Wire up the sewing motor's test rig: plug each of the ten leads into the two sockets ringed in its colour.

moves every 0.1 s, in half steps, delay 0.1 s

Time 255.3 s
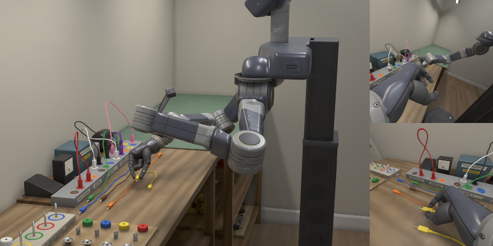C514 R456658711494581442400500509001t516535624i517557626m507545563r490543556l478542551e534636800 L495611675569556545543517411014t515474624i515433625m507456574r490460566l479461559e538606599

R508392512536466500500t502518494i502483493e422398514
R510388512538462504500t503521492i503480491e430392508
R510388512538462506500t503524491i504477490e440392500
R512388510538462508500t503526489i505475488e450394492
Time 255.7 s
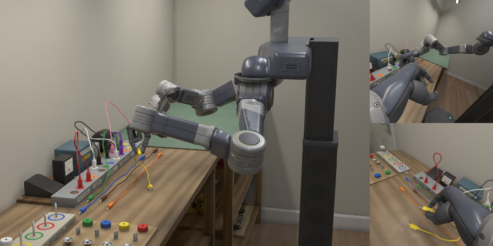C514 R458635715505594466401499483000t516535624i516556625m507545562r490543556l478542551e518615803 L495611675569556545543517411014t515474624i515433625m507456574r490460566l479461559e538606599

R512390512536462512500t503524490i504477489e460398486
R512390512536462514500t502516494i503484494e472404490
R514392514534464516500t502512496i502487495e480408488
R518396522532464518500
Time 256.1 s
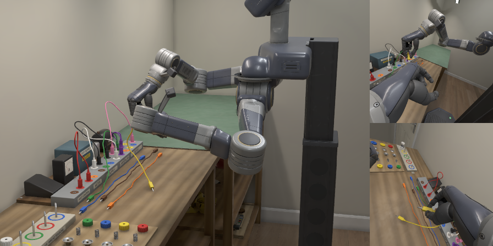C514 R460614718502600492409499458000t516536624i517557626m507545562r490543556l478542551e509593801 L495611675569556545543517411014t515474624i515433625m507456574r490460566l479461559e538606599

R524400534530466520500
R536406552526468520500
R544414572524470520500
R550426586520472520500t501515495i502486495e538466560
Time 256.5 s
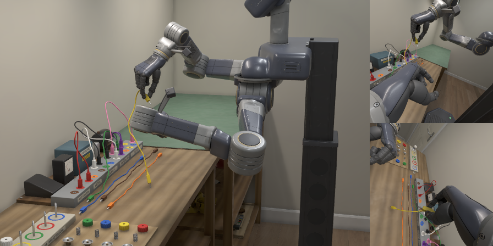C514 R465589728484598515425498434001t517535624i516557625m507545562r490543556l478542551e510577803 L495611675569556545543517411014t515474624i515433625m507456574r490460566l479461559e538606599

R556442594518474520500t502518493i503483493e550478572
R560466602516478518500t502521492i503480491
R562488608514480516500t503523490i504477489
R564508614512480516500t503525489i502474487
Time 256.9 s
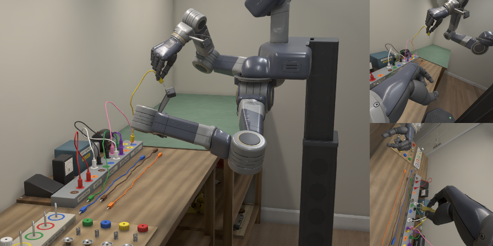C514 R477578749466591524439498420000t516536624i521557626m507545562r490543556l478542551e520573819 L495611675569556545543517411014t515474624i515433625m507456574r490460566l479461559e538606599

R564518616510482516500t505528487i502472485e594574578
R558526610508484514500i506473486e598586564
R546536600508484514500e596592542
R522554578508486512500
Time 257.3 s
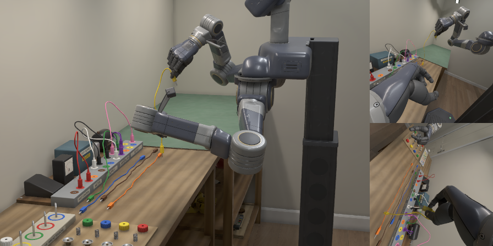C514 R488582771453585525450498413000t517536624i516556625m507545562r490543556l478542551e540589835 L495611675569556545543517411014t515474624i515433625m507456574r490460566l479461559e538606599

R500570556506488512500
R480580540504490510500t501525490i505476489
R464586534504490510500t500516494i503483493
R450584538504490508500t499514496i502486495
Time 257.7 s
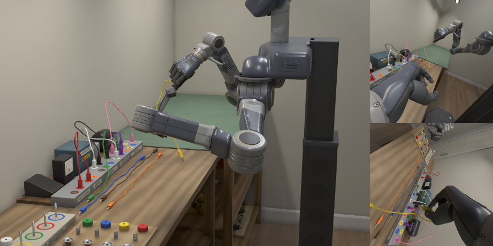C514 R487598785442578523460498408000t518536624i516557625m507545562r490543556l478542551e555612836 L495611675569556545543517411014t515474624i515433625m507456574r490460566l479461559e538606599

R438578546504492508500t500517494i503483493e530562468
R424572556504494508500t500520492i504480491e518544474
R416568562504494508500t501523490i504477489e502530476
R412568562502492508500t501526489i505475488e490520482
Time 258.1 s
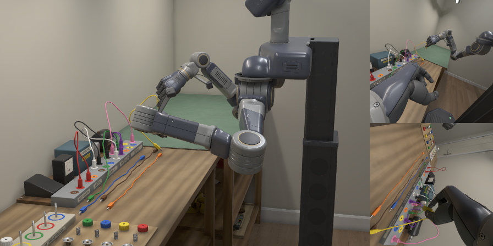C514 R471615796437574521466498406000t518536624i516557625m507545562r490543556l478542551e562627829 L495611675569556545543517411014t515474624i515433625m507456574r490460566l479461559e538606599

R410568564502492508500t502528487i506472486
R410566564502494508500
R412564564504494510500
R418562560504494508500
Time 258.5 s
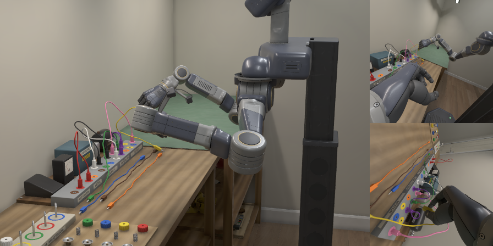C514 R453629808433571519471497404000t518536624i516556625m507545562r490543556l478542551e558630825 L495611675569556545543517411014t515474624i515433625m507456574r490460566l479461559e538606599

R428560552502494508500
R448556538
R468552522500498504500
R486538510e492500494
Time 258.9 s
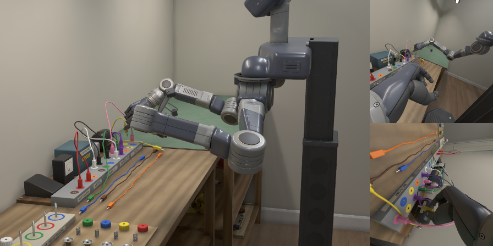C514 R436645820428568517475498403000t518536624i516557625m507545562r490543556l478542551e549629823 L495611675569556545543517411014t515474624i515433625m507456574r490460566l479461559e538606599

R498528502t501524490i505475488
R502514502t499516494i503482493
R502504500t499511496i503487495
Rt499512496
